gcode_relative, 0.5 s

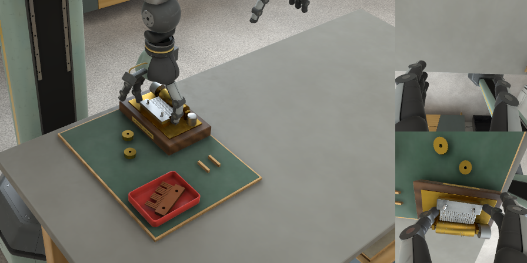R 427 28 63, -1 0 -100, -96 -28 1, 86, tips 0 -54 146, 23 80 144, 0 50 147, -23 80 144. L 375 416 178, 0 0 -100, 0 -100 0, 126, tips 0 76 145, 23 -74 147, 0 -74 147, -23 -74 147. Base. Camera 1219 -528 830, -57 50 -65, 59 80 8

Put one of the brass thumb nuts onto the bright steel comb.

T1 G91 G1 X0.2 Y0.3 Z5.2 A0.0 B0.0 C0.0 S97.3
T1 M100 (thumb) 0.0 -1.8 -0.9
T1 M100 (index) 0.0 11.3 -8.9
T1 M100 (middle) 0.0 3.5 0.0
T1 M100 (ring) 0.0 12.2 -9.7
